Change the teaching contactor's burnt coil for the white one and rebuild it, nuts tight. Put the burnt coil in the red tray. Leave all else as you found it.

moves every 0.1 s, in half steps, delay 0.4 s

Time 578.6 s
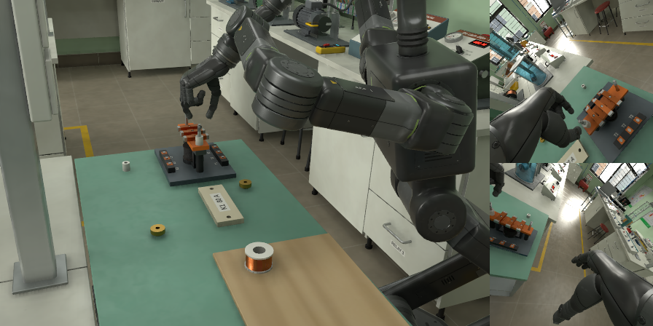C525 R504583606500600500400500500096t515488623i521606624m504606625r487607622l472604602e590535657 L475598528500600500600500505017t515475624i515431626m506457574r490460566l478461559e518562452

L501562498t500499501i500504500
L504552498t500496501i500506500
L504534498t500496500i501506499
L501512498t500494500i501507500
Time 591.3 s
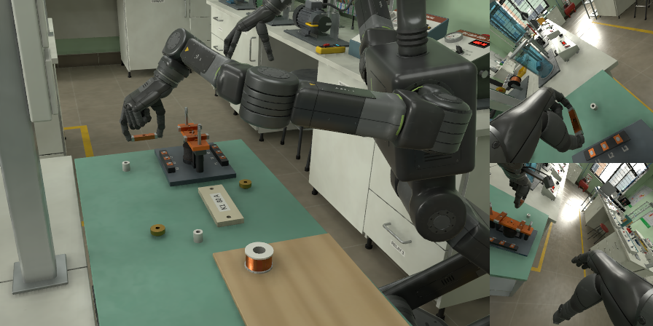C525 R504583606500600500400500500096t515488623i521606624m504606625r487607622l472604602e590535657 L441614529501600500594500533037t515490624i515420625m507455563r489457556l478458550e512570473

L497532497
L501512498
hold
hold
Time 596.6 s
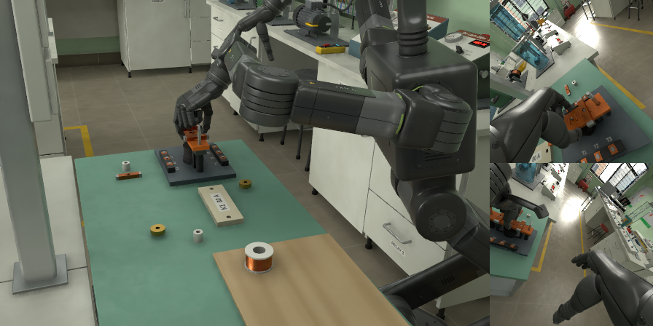C525 R504583606500600500400500500096t515488623i521606624m504606625r487607622l472604602e590535657 L470616543499600500594501533021t515478624i515429625m507456567r490459559l479461553e512569474

L501442498
L501458498
L501474498
Lr500499499l500499499
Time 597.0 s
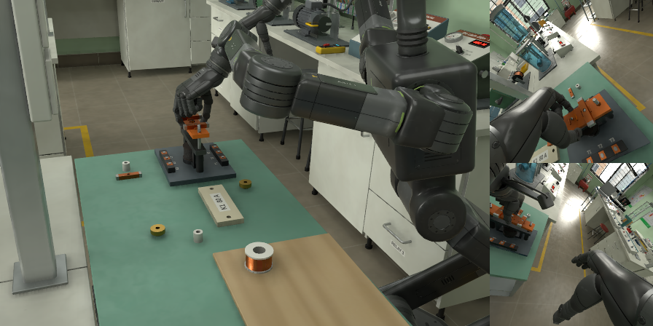C525 R504583606500600500400500500096t515488623i521606624m504606625r487607622l472604602e590535657 L470606544499600500594501533021t515478624i515429625m507456564r490458557l479459552e513563475

hold
hold
hold
hold
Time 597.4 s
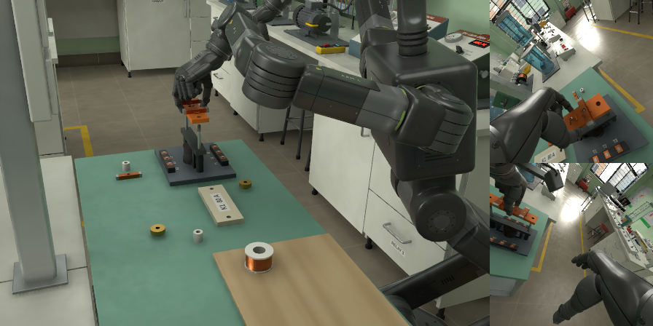C525 R504583606500600500400500500096t515488623i521606624m504606625r487607622l472604602e590535657 L470599544499600500594501533021t515478624i515429625m507455563r490458557l478459551e514561475

L496496483e502494489
L488496465e503496476
L472496438e504502453
L462498419e506508439
L455502405e509514428
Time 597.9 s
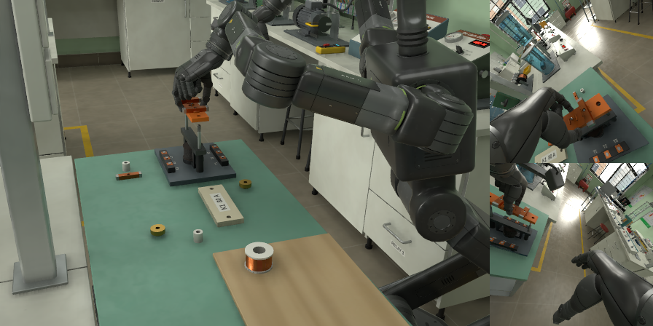C525 R504583606500600500400500500096t515488623i521606624m504606625r487607622l472604602e590535657 L469599543499600500594501533021t515478624i515429625m507455563r490457556l478458551e514560474

L454506404e512514431
L458528408e512522434
L461550413
L465566424499500502500
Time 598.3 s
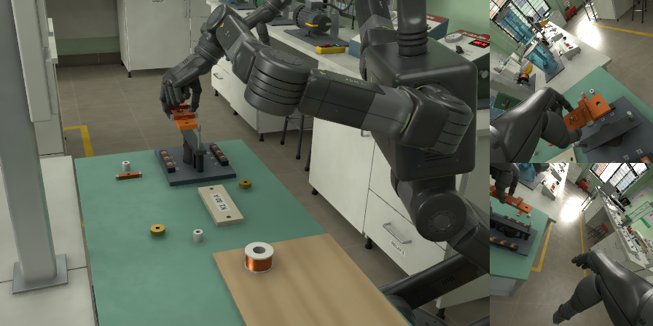C525 R504583606500600500400500500096t515488623i521606624m504606625r487607622l472604602e590535657 L462599527499600500594501533021t515478624i515429625m507455563r490457556l478458551e515562462

L465574430
L468580433
L473578437e510538467
L480576450
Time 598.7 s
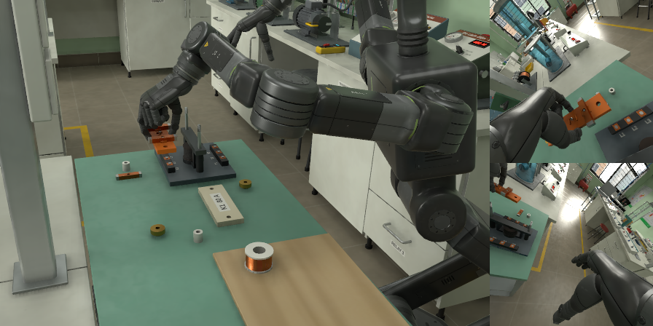C525 R504583606500600500400500500096t515488623i521606624m504606625r487607622l472604602e590535657 L454607511500600500594500533021t515478624i515429625m507455563r490457556l478458551e517566452

L486570467
L495552485
L500528494
L503510500
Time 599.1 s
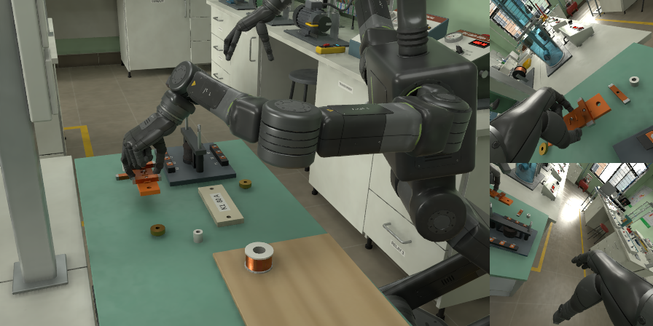C525 R504583606500600500400500500096t515488623i521606624m504606625r487607622l472604602e590535657 L447624498499600499594501533021t515478624i515429625m507455563r490457556l478458551e519575443

hold
hold
hold
hold
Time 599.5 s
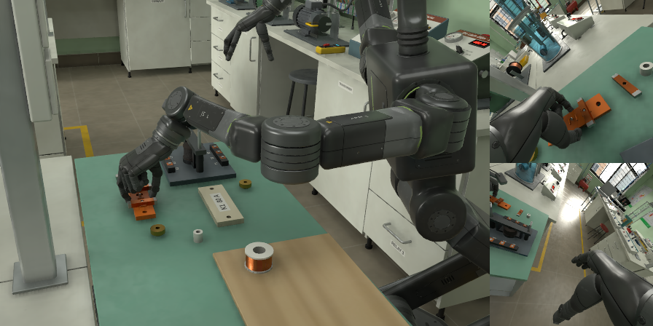C525 R504583606500600500400500500096t515488623i521606624m504606625r487607622l472604602e590535657 L446634495499600499594501533021t515478624i515429625m507455563r490457556l478458551e520581441

hold
L501498498t501491498i501509498
L501500498t501500500i500501500
Lt500501500i500499500
Lt500502500i500499500
Lt500502500i500498500
L503498500t500503500i500498500
L503484500t500508500i500493500m500501504r500501504l500501503
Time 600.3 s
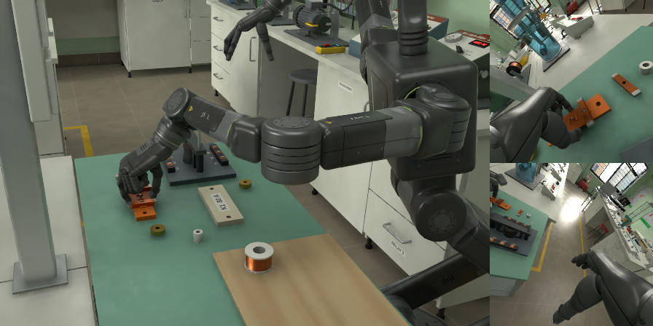C525 R504583606500600500400500500096t515488623i521606624m504606625r487607622l472604602e590535657 L446634495499600499594501533022t515479624i515427626m507455563r490457556l478458551e520581441

L503466503t500501501i500501500m499501511r500503510l501503509
L508440512t501491499i501510498m500501510r500502509l501502508e498468506
L516420527t501482498i502518497m500500503r500500502l501501503e495456515
L526412546t500499500i499500500m500500502r500500502l500500502
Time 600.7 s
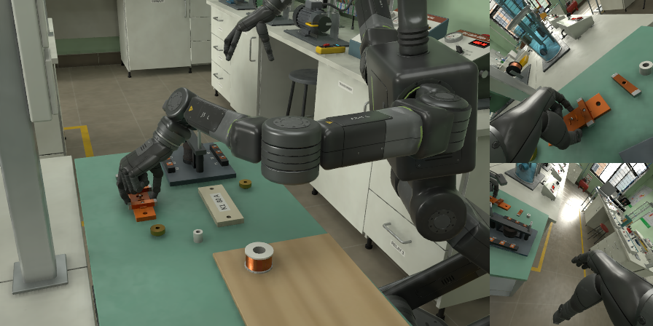C525 R504583606500600500400500500096t515488623i521606624m504606625r487607622l472604602e590535657 L446634495499600499594501533026t515481624i515425626m507455563r490457556l478458551e520581441

L531414559t499504501i499494501
L534418561r500500502
L534422561r500500501
L536428568e491456550
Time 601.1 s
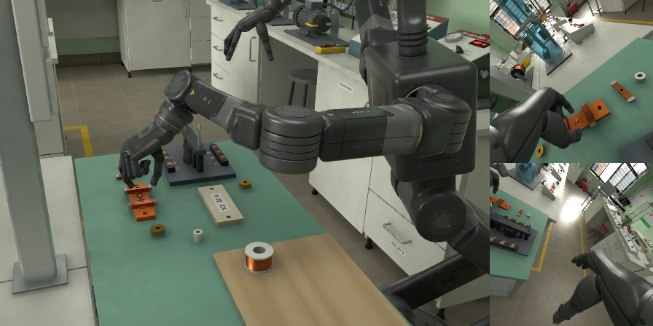C525 R504583606500600500400500500096t515488623i521606624m504606625r487607622l472604602e590535657 L447624498499600499594501533015t516475624i516433624m506457573r490459565l479461558e519576443

L541440575e491460556
L546460585e490470563
L549478590500500503500e488480572
L549492590e489486573
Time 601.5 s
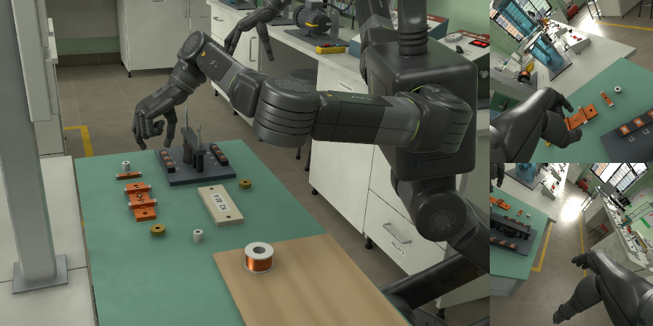C525 R504583606500600500400500500096t515488623i521606624m504606625r487607622l472604602e590535657 L454607511499600499594501533022t515479625i515427625m506457574r490460566l478461560e517568450

L544496583
L534496564
L524498539
L512498516
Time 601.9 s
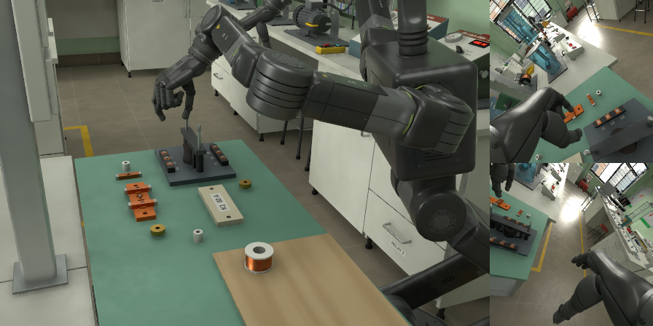C525 R504583606500600500400500500096t515488623i521606624m504606625r487607622l472604602e590535657 L462598529498600499594502533022t515479625i515427625m506457574r490460566l478461560e515561463

hold
hold
hold
hold
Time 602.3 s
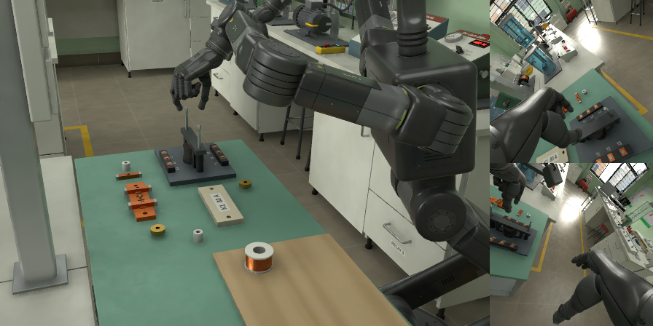C525 R504583606500600500400500500096t515488623i521606624m504606625r487607622l472604602e590535657 L470598543497600499594503533022t515479625i515427625m506457574r490460566l478461560e514559475

L501508498
L501522498
L503544497
L503560497
L501568498e493532496
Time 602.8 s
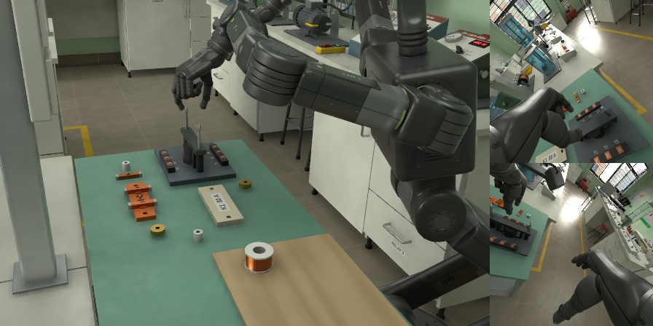C525 R504583606500600500400500500096t515488623i521606624m504606625r487607622l472604602e590535657 L470598544497600499594503533022t515479625i515427625m506457574r490460566l478461560e514559475

L501564498500500500500e494530498
L501550498e496524499
L503532497t500496500i500502500
L503516497t500494500i500504500
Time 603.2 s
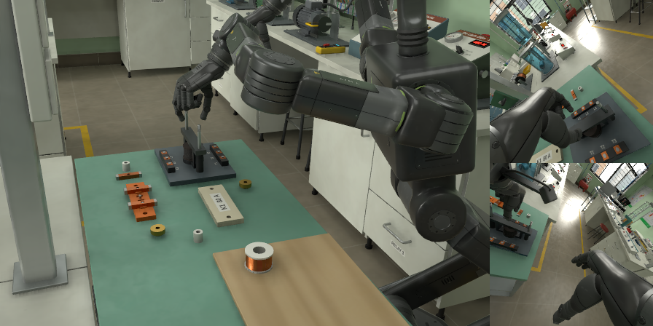C525 R504583606500600500400500500096t515488623i521606624m504606625r487607622l472604602e590535657 L470606544497600499594503533022t515479625i515427625m506457574r490460566l478461560e513564475

L501508498t500494500
L501502498t500495500i500504500
Lt500495500i500504500
Lt500495500i500504500
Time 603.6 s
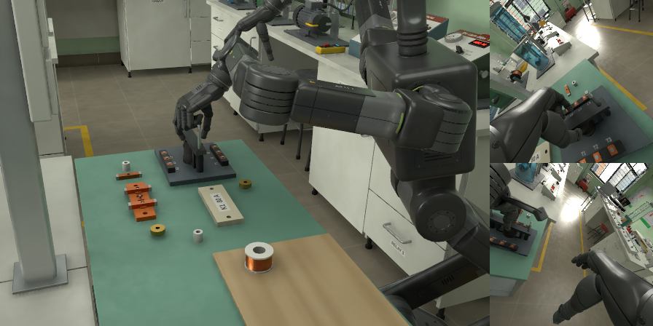C525 R504583606500600500400500500096t515488623i521606624m504606625r487607622l472604602e590535657 L470618544498600499594503533021t515478625i515427625m506457574r490460566l478461560e512569474

Lt500501499i500504500
Lt500498499i499500500
Lt501490497i501507498m500500499r500500499l501500499
Lt502482495i502514496m500500497r500500497l501500497
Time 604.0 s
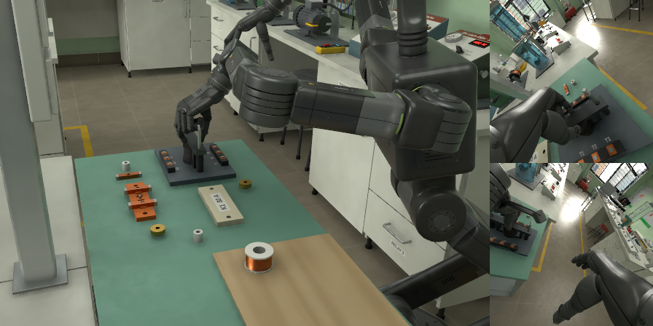C525 R504583606500600500400500500096t515488623i521606624m504606625r487607622l472604602e590535657 L470619544498600499594503533013t515472625i515432625m506457574r490460566l478461560e512570474

Lt502478493i503519494
Lt502480494m500500497r500500497l501500497
L501490498m500500497r500500497l501500497
L501478498m500500497
L501458498m500500497r500500497l500500498
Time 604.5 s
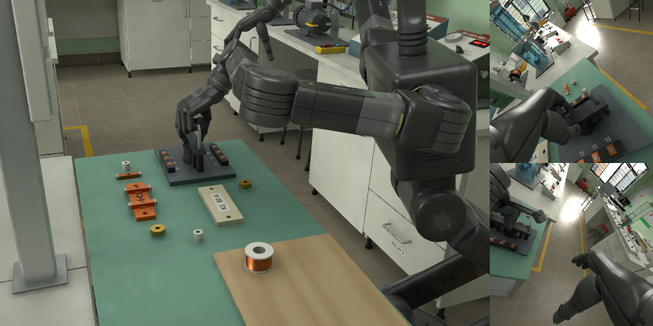C525 R504583606500600500400500500096t515488623i521606624m504606625r487607622l472604602e590535657 L470619544498600499594502533009t515470624i516434625m506457572r490460564l479461558e512570474

L503440497m500500497r500499497l500500498
L503430497
L501426498m500500497r500499497l500499498
L501434498e509462508
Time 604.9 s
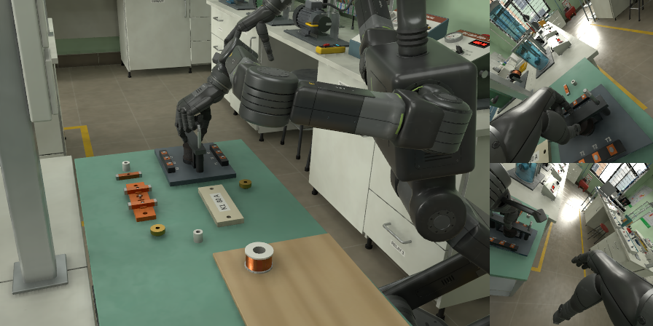C525 R504583606500600500400500500096t515488623i521606624m504606625r487607622l472604602e590535657 L470618544498600499594502533009t515470624i516434625m506457569r490460561l479461555e512570474

L501450498
L501468498m500499498r500499499l500499499
L504484498
hold
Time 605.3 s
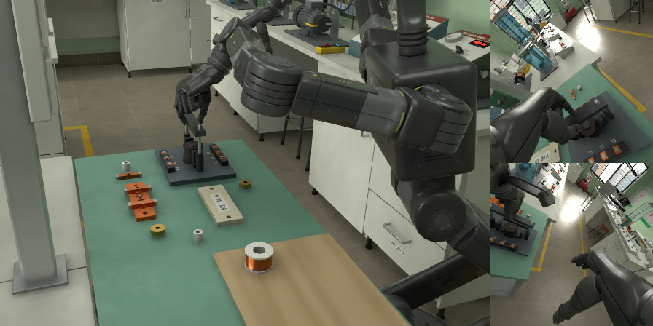C525 R504583606500600500400500500096t515488623i521606624m504606625r487607622l472604602e590535657 L470605543498600499594503533009t515470624i516434625m506457566r490459558l479461553e513564475

Lm500499500r499499499l500499499
L501496498
hold
hold
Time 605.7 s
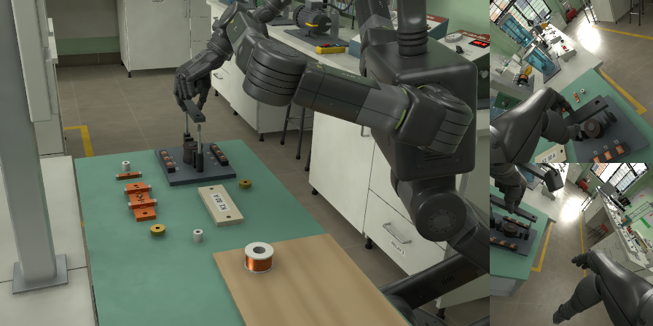C525 R504583606500600500400500500096t515488623i521606624m504606625r487607622l472604602e590535657 L470598544498600499594502533009t515470624i516434625m506456563r490458557l478459551e514559475

hold
L502496483
L502496464
L501496435
L504496410
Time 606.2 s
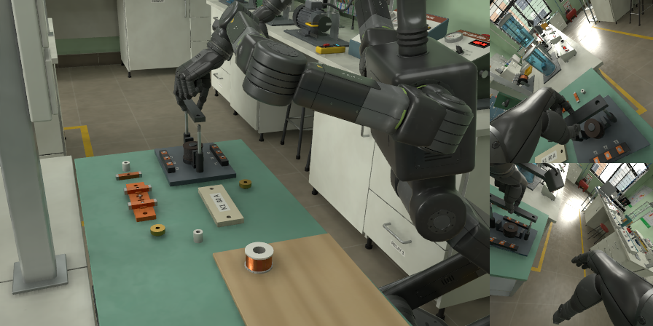C525 R504583606500600500400500500096t515488623i521606624m504606625r487607622l472604602e590535657 L470598544498600499594502533010t515470624i516434625m506455563r490457556l478458550e514559475

L503494396e519504405
L501494392e526500406
L503494394
L503498394
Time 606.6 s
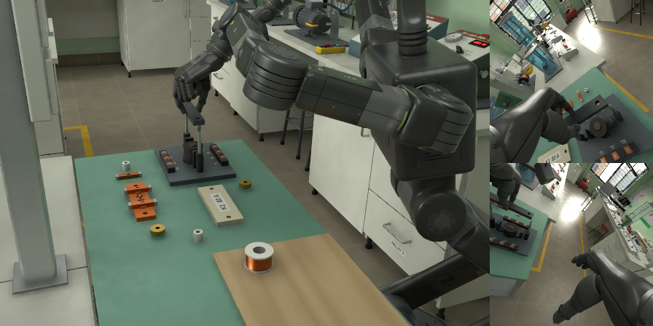C525 R504583606500600500400500500096t515488623i521606624m504606625r487607622l472604602e590535657 L470599537497600499594503533010t515470624i516434625m506455563r490457556l478458550e514560468

L501510398
L502526403
L502556425e531534440
L502582449e524540454
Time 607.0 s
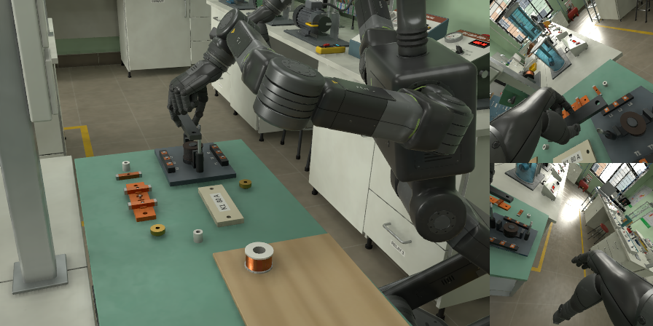C525 R504583606500600500400500500096t515488623i521606624m504606625r487607622l472604602e590536657 L470598515497600500594503533010t515469624i516434625m506455563r490457556l478458550e519561448

L502596467e515548468
L501600474e511550475
L500590484e505540488
L501574493
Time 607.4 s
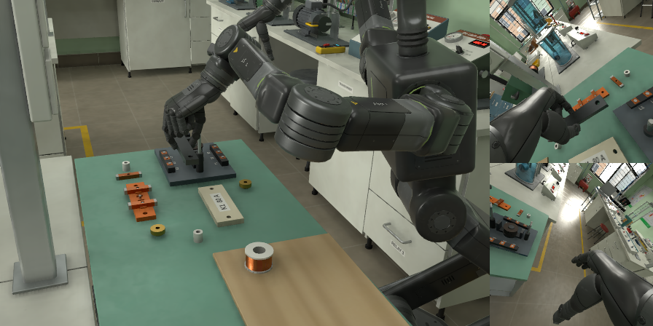C525 R504583606500600500400500500096t515488623i521606624m504606625r487607622l472604602e590535657 L470605495497600500594503533010t515469624i516434625m506455563r490457556l478458550e527568432

L504550498
L504528498
L502508501
hold
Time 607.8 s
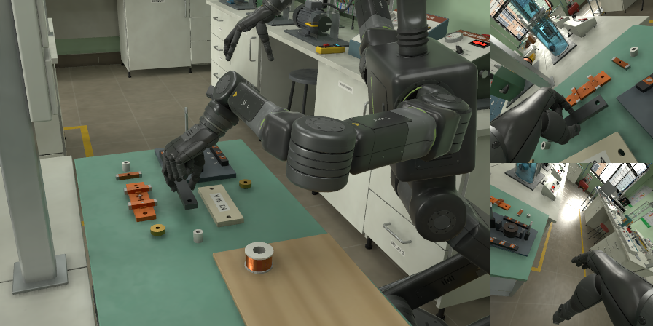C525 R504583606500600500400500500096t515488623i521606624m504606625r487607622l472604602e590535657 L469626490498600499594502533010t515469624i516434625m506455563r490457556l478458550e529577427

hold
hold
hold
hold
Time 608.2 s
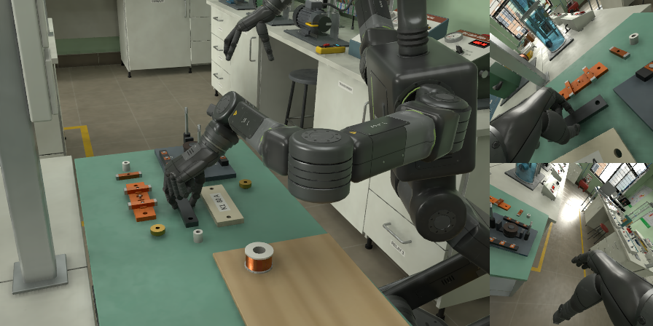C525 R504583606500600500400500500096t515488623i521606624m504606625r487607622l472604602e590535657 L470634489498600499594502533010t515469624i516434625m506455563r490457556l478458550e529581426

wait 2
L500498500t501490497i501509497
Lt499500500i500501500
Lt500501500i500499500
Lt500502500i500499500
L504500498t500502500i500499500
L503498500t500503500i500498500
L503484500t500509500i500494500m500501504r500500503l500501503
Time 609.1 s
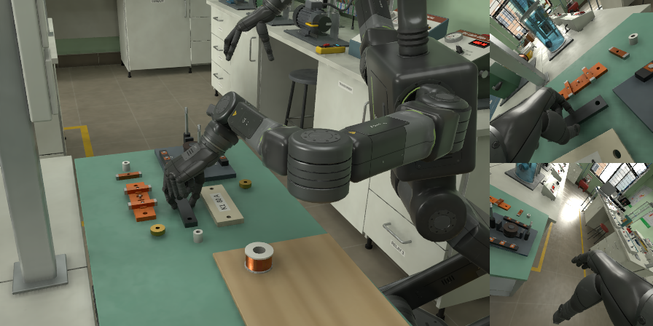C525 R504583606500600500400500500096t515488623i521606624m504606625r487607622l472604602e590535657 L469634490498600499594502533011t515470624i515433625m506455563r490457556l478458550e529581427

L502466504t500507500i500497500m500501505
L503440518500502500500t501509500i500493500m500500506r500501503l501503504
L502420534t501510500i500490500m500500506r500502506l501501504e483460525
L501408548t500513500i500486500m500500505e476450540
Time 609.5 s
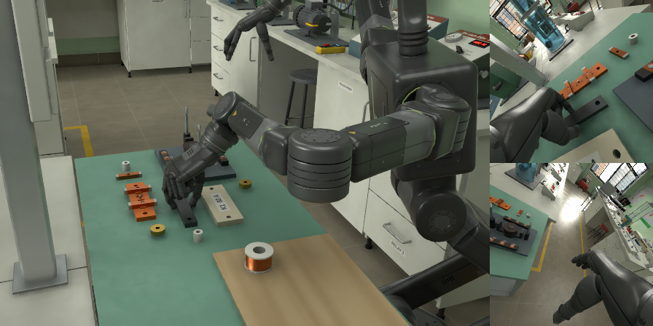C525 R504583606500600500400500500096t515488623i521606624m504606625r487607622l472604602e590535657 L470634490498600499594502533015t515473624i515430625m506455563r490457556l478458551e529581427

L502408555i500491500m500501504r500500504l500500503e474450549
L503410561i500496500r500500502e474452554
L503414564500500497500r500500502l500500502
L502428576m500500501
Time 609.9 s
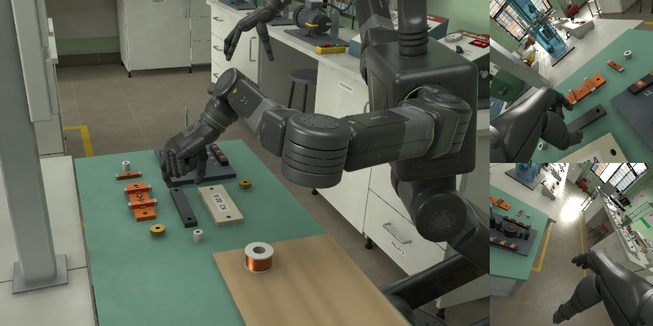C525 R504583606500600500400500500096t515488623i521606624m504606625r487607622l472604602e590535657 L470621495498600499595503533031t515485624i515420625m506456571r490459562l478461556e527576429

L502448592l501500501
L501472602
L503488603e475482595
L503498600501500498500l500500501e481486595
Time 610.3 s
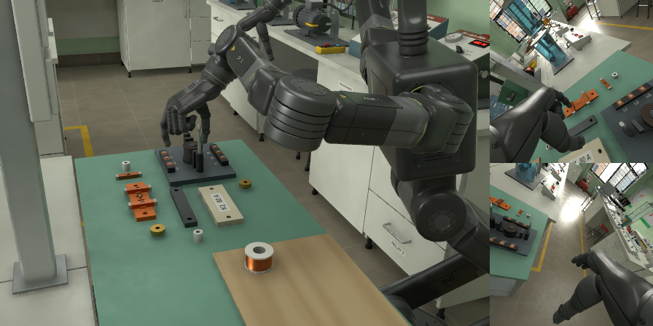C525 R504583606500600500400500500096t515488623i521606624m504606625r487607622l472604602e590535657 L470603508499600499595501533042t515492624i515414625m506457574r490460565l478461558e522566440

L502498595e485494593
L502498571e492496570
L502496547502500501500
L501496520
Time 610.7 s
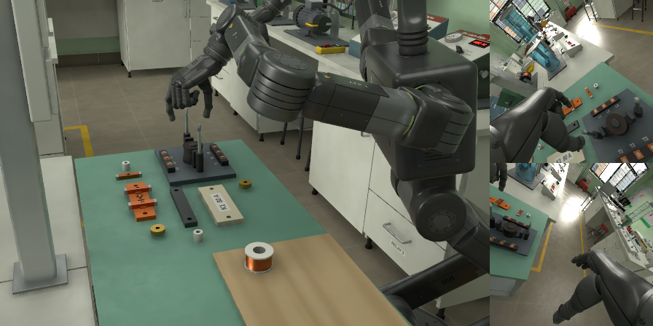C525 R504583606500600500400500500096t515488623i521606624m504606625r487607622l472604602e590535657 L470598530500600499595501533042t515492624i515414625m506457574r490459566l479461559e516561460

hold
hold
hold
hold
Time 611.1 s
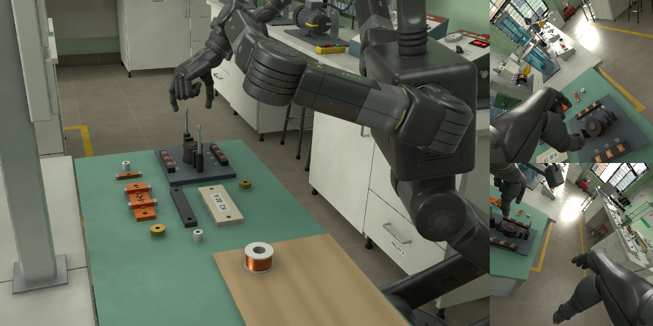C525 R504583606500600500400500500096t515488623i521606624m504606625r487607622l472604602e590535657 L470598544500600499595500533042t515492624i515414625m506457574r490460566l478461560e514559475

L503514497
L503534497
L503562497
L501580498
L501588498
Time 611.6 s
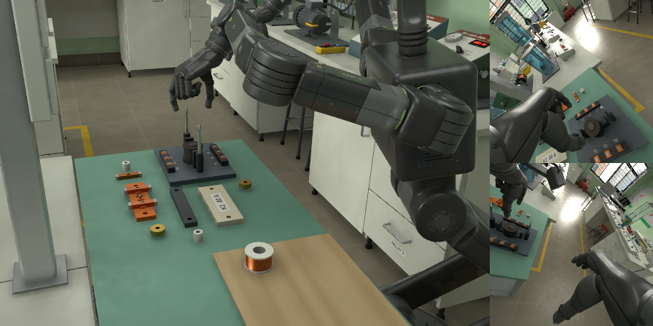C525 R504583606500600500400500500096t515488623i521606624m504606625r487607622l472604602e590535657 L470598544500600500595500533042t515492624i515414625m506457574r490460566l478461560e514560475

L503584497t500497500i500502500e493540499
L503560497t500492500i500508500
L503536497t500488500i500512500
L503516497t500489500i500512500
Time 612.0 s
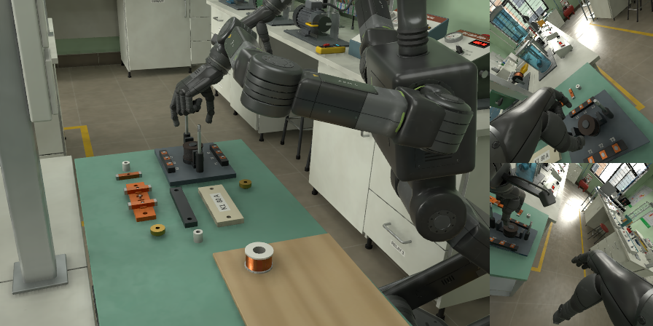C525 R504583606500600500400500500096t515488623i521606624m504606625r487607622l472604602e590535657 L470610544500600500594500533042t515492624i515414625m506457574r490460566l478461560e512566474

Lt500491500i500501500
Lt501498499i501505499m500500499l501500499
Lt501491499i501512498m500500497r500500497l501500497
Lt502486497i502519496
